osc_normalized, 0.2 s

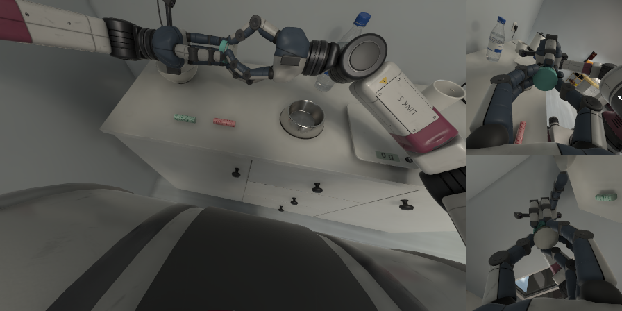R 586 81 211, 5 100 -7, -40 -4 -92, 30, tips 0 -21 143, 23 13 147, 0 26 147, -23 -1 143. L 588 112 202, -1 -100 -2, -90 0 43, 30, tips 0 25 144, 23 -17 147, 0 -23 147, -23 -79 145. Camera 243 13 405, 45 9 -89, 20 -98 0

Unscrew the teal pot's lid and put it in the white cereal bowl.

[0.000, 0.000, 0.000, 0.000, 0.000, 0.000, 0.78, 0.000, -0.007, 0.006, 0.000, 0.000, 0.000, 0.000, 0.000, 0.000, 0.000, 0.013, 0.008, 0.000, 0.000, 0.000, 0.000, 0.000, 0.000, 0.76, 0.000, 0.000, 0.000, 0.000, 0.000, 0.000, 0.000, 0.000, 0.000, 0.000, 0.017, 0.000]
